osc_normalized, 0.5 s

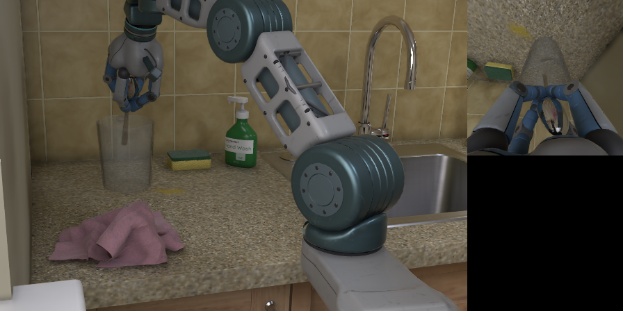R 446 -628 1099, 20 -40 -90, 92 -24 31, 1, tips 0 -9 156, 11 0 156, 0 11 156, -9 0 159. Camera 263 616 1355, -2 -96 -28, -100 2 3

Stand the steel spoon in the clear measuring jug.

[0.045, -0.126, -0.247, 0.105, 0.043, 0.046, 1.00, 0.000, 0.000, 0.000, 0.000, 0.000, 0.000, 0.000, 0.000, 0.000, 0.000, 0.000, 0.000]
